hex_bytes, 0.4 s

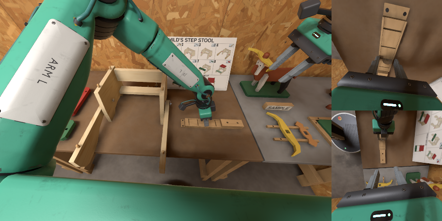R 348 213 324, -16 98 15, -11 -17 98, 44. L 197 497 345, 31 95 -3, 6 1 100, 42. Base. Camera 536, 0 77 63, 100 0 0

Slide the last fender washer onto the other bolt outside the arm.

8008008008008008009A37F980184B8008008009DC800800800
